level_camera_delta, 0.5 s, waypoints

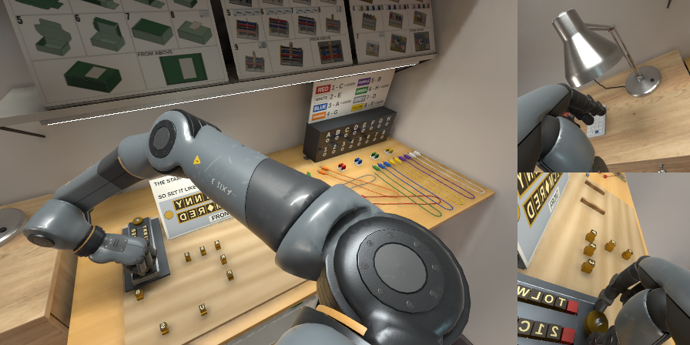R -298 557 332, 0 100 1, 100 0 10, 10, tips 15 29 123, 25 65 125, 6 44 70, -13 41 62. L -534 191 79, 0 100 0, 78 0 -63, 96, tips 17 13 122, 29 -106 123, 6 -107 125, -18 -107 121. Base. Head -51 38. Camera 1493, 0 61 79, 100 0 0

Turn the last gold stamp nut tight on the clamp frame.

R497500500500625501490t502511497i499488497m500500495r500501496 L500500500 B500500500 E501500
